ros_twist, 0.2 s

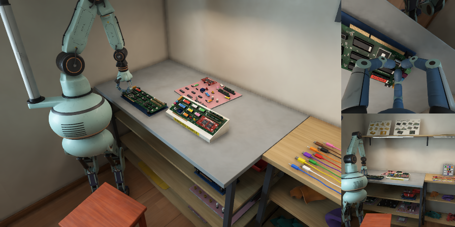R 141 -243 43, -1 0 -100, 82 57 0, 15, tips 0 -15 133, 14 8 133, -14 8 133. Base. Camera -1304 -469 805, 83 -2 -55, -7 -100 -6

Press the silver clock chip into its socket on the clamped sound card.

twist: {linear: {x: 0.000, y: 0.000, z: 0.000}, angular: {x: 0.00, y: 0.00, z: 0.00}}
gripper: {position: 0.006}
thumb: {thumb_x: 0.000, thumb_y: 0.012, thumb_z: -0.002}
index: {index_x: -0.010, index_y: -0.009, index_z: 0.001}
middle: {middle_x: 0.010, middle_y: -0.006, middle_z: 0.001}
cmd_vel: {linear: {x: 0.000, y: 0.000}, angular: {z: 0.00}}
